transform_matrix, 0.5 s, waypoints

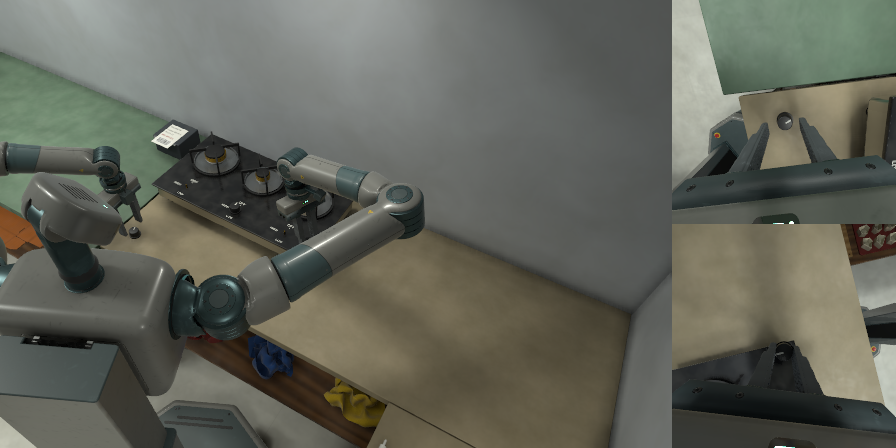R 477 -364 990, -18 -17 -97, -68 73 0, 29. L 551 202 909, 0 0 -100, 92 -40 0, 56. Base. Camera -449 -463 2116, 66 2 -75, 7 -100 4
right matrix: -0.711 -0.678 -0.184 0.477 -0.658 0.735 -0.166 -0.364 0.248 0.003 -0.969 0.990; gripper: 0.029
left matrix: 0.395 0.918 -0.002 0.551 0.918 -0.395 -0.002 0.202 -0.003 -0.001 -1.000 0.909; gripper: 0.056
base: 0.000 0.000 0.000

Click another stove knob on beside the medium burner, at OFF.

right matrix: -0.712 -0.679 -0.179 0.532 -0.659 0.734 -0.161 -0.285 0.241 0.003 -0.971 0.992; gripper: 0.019
left matrix: 0.395 0.919 -0.002 0.551 0.919 -0.395 -0.002 0.202 -0.003 -0.001 -1.000 0.909
